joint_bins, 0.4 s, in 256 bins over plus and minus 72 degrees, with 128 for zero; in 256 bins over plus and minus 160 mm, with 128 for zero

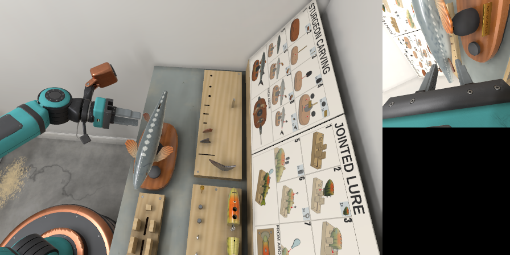R joints -3 -14 123 -76 54 12, 613 -142 1007, 54 -76 -37, -16 34 -93, 40. Base. Camera 390 -524 1645, 40 30 -87, 56 -83 -3

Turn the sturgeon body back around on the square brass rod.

147 133 106 194 143 74 127 128 128 128
